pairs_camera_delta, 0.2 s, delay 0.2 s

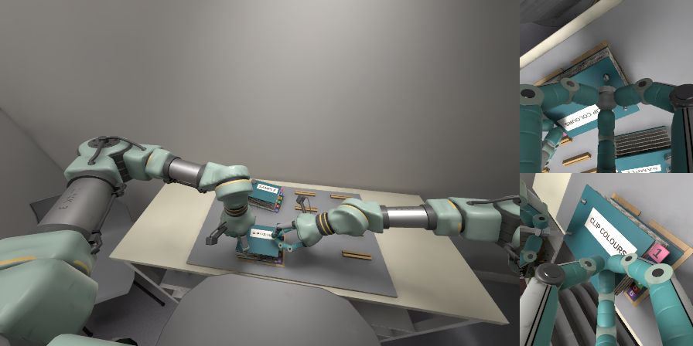R 57 208 564, -76 40 51, 63 63 44, 5, tips 0 -11 147, 9 5 146, -9 5 146. L -60 200 540, 0 74 67, -99 -10 11, 18, tips 0 17 132, 15 -8 132, -15 -9 133. Base. Camera 629, 0 -75 -67

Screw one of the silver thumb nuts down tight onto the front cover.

R: grip=+1 thumb thumb_x=+0 thumb_y=+0 thumb_z=+0 index index_x=+0 index_y=+1 index_z=+0 middle middle_x=+0 middle_y=+0 middle_z=+0 | L: position x=+0 y=+7 z=+6 rotation rx=+0.0 ry=+0.1 rz=+0.1 grip=-15 thumb thumb_x=+0 thumb_y=-5 thumb_z=-3 index index_x=-9 index_y=+4 index_z=-5 middle middle_x=+8 middle_y=+3 middle_z=-5 | base forward=+0 left=+0 turn_left=+0.0
